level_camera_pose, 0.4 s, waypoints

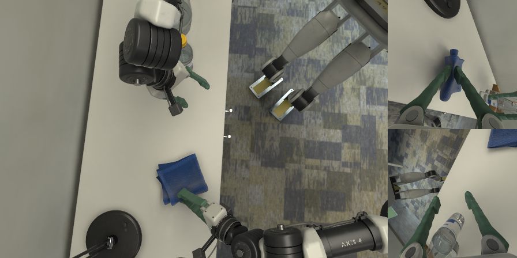R 3 742 203, 47 88 -2, -73 38 -56, 68. L -22 796 -94, -64 67 38, -28 -66 69, 7. Camera 859, 1 99 13, 100 -1 0
R501686301547588498427538444068 L494699227436567538472434569007

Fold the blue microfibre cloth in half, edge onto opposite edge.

L497705219429556543475423559004
